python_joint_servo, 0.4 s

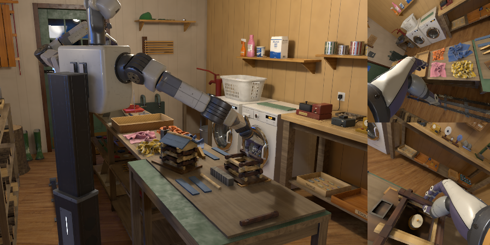R joints 37 56 -55 70 41 -34 62, 622 -471 128, 14 19 -97, 86 -51 2, 13, tips 15 32 124, 24 59 126, 7 60 125, -10 43 56, -22 41 51. L joints 107 76 -69 110 -94 93 -147, 480 380 611, 0 0 -100, -100 0 0, 96, tips 15 12 123, 21 -106 124, 4 -106 125, -13 -107 122, -28 -104 102. Torso joints 928. Base. Camera -917 -1132 685, 79 56 -23, 58 -82 0
right.servo_j([0.637, 0.973, -0.966, 1.220, 0.717, -0.598, 1.082])
right.gripper.move(0.013)
right.move_thumb(0.015, 0.032, 0.124)
right.move_index(0.024, 0.059, 0.126)
right.move_middle(0.007, 0.060, 0.125)
right.move_ring(-0.010, 0.043, 0.056)
right.move_little(-0.022, 0.041, 0.051)
left.servo_j([1.866, 1.330, -1.197, 1.919, -1.637, 1.629, -2.569])
left.gripper.move(0.096)
left.move_thumb(0.015, 0.012, 0.123)
left.move_index(0.021, -0.106, 0.124)
left.move_middle(0.004, -0.106, 0.125)
left.move_ring(-0.013, -0.107, 0.122)
left.move_little(-0.028, -0.104, 0.102)
torso.move(0.928)
base.move(0.000, 0.000, 0.000)

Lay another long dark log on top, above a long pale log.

right.servo_j([0.638, 0.971, -0.967, 1.217, 0.718, -0.597, 1.080])
right.gripper.move(0.023)
right.move_thumb(0.015, 0.024, 0.124)
right.move_index(0.024, 0.067, 0.126)
right.move_middle(0.007, 0.067, 0.125)
right.move_ring(-0.010, 0.043, 0.057)
right.move_little(-0.021, 0.042, 0.051)
